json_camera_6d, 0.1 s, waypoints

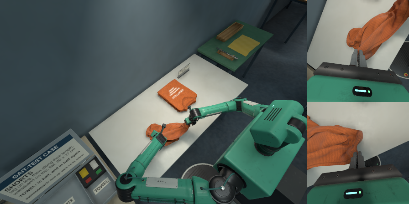R 307 186 1411, -3 46 89, 91 -35 21, 3. L 37 253 1263, -1 5 100, 84 55 -2, 4. Base. Camera 2240, -4 -56 -82
{"right": {"position": [0.307, 0.186, 1.411], "rotation": [-0.408, -0.814, 0.413, 0.912, -0.351, 0.211], "gripper": 0.003}, "left": {"position": [0.037, 0.253, 1.263], "rotation": [0.550, -0.834, 0.045, 0.835, 0.549, -0.023], "gripper": 0.004}, "base": [0.000, 0.000, 0.000]}

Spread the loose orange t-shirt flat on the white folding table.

{"right": {"position": [0.299, 0.148, 1.385], "rotation": [-0.469, -0.813, 0.346, 0.881, -0.404, 0.247], "gripper": 0.006}, "left": {"position": [0.032, 0.231, 1.235], "rotation": [0.547, -0.836, 0.045, 0.837, 0.547, -0.023], "gripper": 0.000}, "base": [0.000, 0.000, 0.000]}
